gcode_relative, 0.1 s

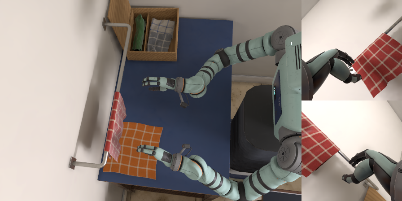R 622 -12 311, 91 3 -42, 42 0 91, 38, tips 13 14 104, 18 64 105, 4 65 106. L 604 259 313, 90 -13 -43, -42 6 -91, 38, tips 13 -14 104, 17 -64 105, 4 -65 105. Base. Camera 453 472 1364, 13 -37 -92, -99 -12 -9

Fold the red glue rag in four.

T1 G91 G1 X3.6 Y15.7 Z8.9 A0.2 B-3.0 C-0.1 S37.8
T2 G91 G1 X8.1 Y0.7 Z8.6 A-0.5 B-2.9 C1.3 S37.2
